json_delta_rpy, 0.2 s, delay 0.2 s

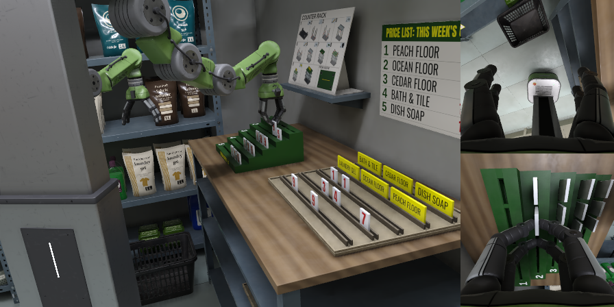R 585 -458 151, -1 0 -100, -43 90 1, 1, tips 19 -9 146, 18 8 147, -18 4 146, -18 -7 145. L 639 102 167, 0 0 -100, 0 -100 0, 126, tips 18 74 147, 18 -74 147, -18 -74 147, -18 74 147. Base. Camera -852 -596 503, 93 20 -31, 18 -98 -9

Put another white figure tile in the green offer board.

{"right": {"position": {"x": 0.4, "y": 0.6, "z": -5.7}, "rotation": {"roll": -0.2, "pitch": 0.0, "yaw": 0.0}, "grip": 0.00}}
